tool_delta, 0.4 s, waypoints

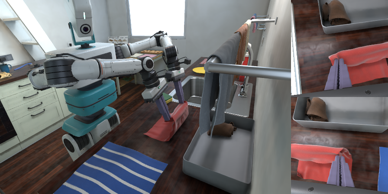R 73 422 647, 34 94 -5, -53 15 -83, 2. L 167 425 800, 19 94 -28, -55 -13 -82, 2. Base. Camera 1444, -3 44 90, 100 6 0

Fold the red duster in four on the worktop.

R488503503500493501498 L489500504501493499498 B500500500
